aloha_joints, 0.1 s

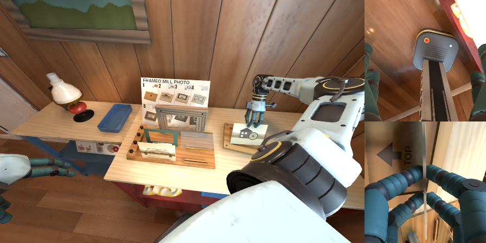R joints 17 100 -45 70 -65 93 11, 249 -610 132, -32 29 -90, -68 59 43, 0, tips 19 -7 130, 19 6 131, -19 6 131, -19 -7 131. L joints 105 56 -92 117 -78 96 -16, 413 197 268, 0 0 -100, 22 -98 0, 112, tips 19 66 131, 19 -66 131, -19 -66 131, -19 66 131. Torso joints 758. Base. Head -36 46. Camera 118 -49 619, 55 -41 -73, -59 -81 0
[1.833, 0.985, -1.598, 2.038, -1.356, 1.677, -0.288, 1.00, 0.019, 0.066, 0.131, 0.019, -0.066, 0.131, -0.019, -0.066, 0.131, -0.019, 0.066, 0.131, 0.293, 1.738, -0.781, 1.214, -1.136, 1.622, 0.190, 0.00, 0.019, -0.007, 0.130, 0.019, 0.006, 0.131, -0.019, 0.006, 0.131, -0.019, -0.007, 0.131, 0.758, 0.000, 0.000, 0.000, -0.633, 0.810]

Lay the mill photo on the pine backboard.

[1.833, 0.986, -1.598, 2.039, -1.356, 1.677, -0.288, 1.00, 0.019, 0.066, 0.131, 0.019, -0.066, 0.131, -0.019, -0.066, 0.131, -0.019, 0.066, 0.131, 0.290, 1.759, -0.820, 1.229, -1.093, 1.580, 0.208, 0.00, 0.019, 0.003, 0.125, 0.019, -0.012, 0.121, -0.019, -0.012, 0.121, -0.019, 0.011, 0.121, 0.758, 0.000, 0.000, 0.000, -0.633, 0.810]
